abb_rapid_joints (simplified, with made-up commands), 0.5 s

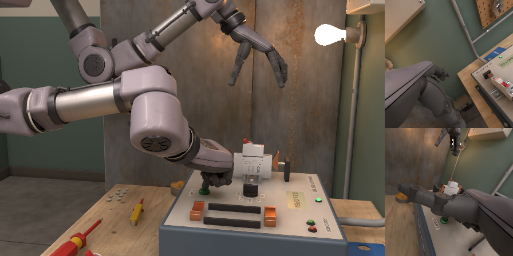R joints 11 -7 91 42 -76 -42, 499 -64 103, -6 39 -92, 68 69 25, 16, tips 115 20 66, 22 59 126, 5 43 74, -11 40 66, -27 38 60. L joints 28 -12 100 -12 -91 -2, 588 205 282, 0 0 -100, -100 0 0, 96, tips 15 12 123, 26 -105 124, 5 -106 125, -16 -106 122, -40 -102 103. Torso joints 673. Camera 602 -804 368, -16 97 -20, 99 17 1
T_ROB_R: MoveAbsJ [10.6,-6.7,91.1,41.6,-76.4,-42.1], v10, fine, tool0;
T_ROB_R: g_MoveTo 16.0;
T_ROB_R: Set_thumb [114.7,20.3,65.9];
T_ROB_R: Set_index [21.5,59.3,125.8];
T_ROB_R: Set_middle [5.0,43.3,74.5];
T_ROB_R: Set_ring [-11.3,39.8,66.1];
T_ROB_R: Set_little [-27.0,37.6,59.7];
T_ROB_L: MoveAbsJ [27.8,-11.9,100.4,-11.8,-91.0,-2.1], v10, fine, tool0;
T_ROB_L: g_MoveTo 96.0;
T_ROB_L: Set_thumb [15.0,12.0,123.1];
T_ROB_L: Set_index [25.9,-105.4,124.4];
T_ROB_L: Set_middle [5.0,-106.2,125.3];
T_ROB_L: Set_ring [-16.1,-106.3,121.7];
T_ROB_L: Set_little [-39.7,-102.0,103.2];
Set_torso [672.9];

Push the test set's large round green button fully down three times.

T_ROB_R: MoveAbsJ [10.6,-6.8,91.7,41.4,-76.9,-41.7], v10, fine, tool0;
T_ROB_R: g_MoveTo 15.1;
T_ROB_R: Set_thumb [114.8,20.3,65.8];
T_ROB_R: Set_index [21.5,57.7,124.6];
T_ROB_R: Set_middle [5.0,43.3,74.3];
T_ROB_R: Set_ring [-11.3,39.6,66.9];
T_ROB_R: Set_little [-26.9,37.8,59.8];
